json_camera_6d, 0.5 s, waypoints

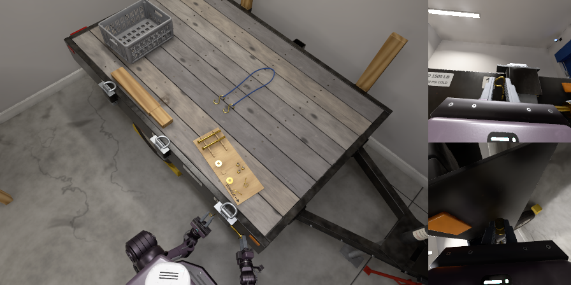R 154 519 1559, -5 -72 70, -34 67 66, 18. L -25 399 1575, 52 -75 -41, 69 65 -32, 23. Base. Camera 2246, 4 -48 -88
{"right": {"position": [0.154, 0.519, 1.559], "rotation": [0.938, 0.208, 0.279, -0.344, 0.667, 0.660], "gripper": 0.018}, "left": {"position": [-0.025, 0.399, 1.575], "rotation": [-0.505, 0.114, -0.856, 0.689, 0.651, -0.320], "gripper": 0.023}, "base": [0.000, 0.000, 0.000]}

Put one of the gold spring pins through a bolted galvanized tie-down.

{"right": {"position": [0.141, 0.506, 1.565], "rotation": [0.937, 0.208, 0.282, -0.347, 0.664, 0.663], "gripper": 0.000}, "left": {"position": [-0.025, 0.399, 1.575], "rotation": [-0.505, 0.114, -0.856, 0.689, 0.651, -0.319], "gripper": 0.000}, "base": [0.000, 0.000, 0.000]}
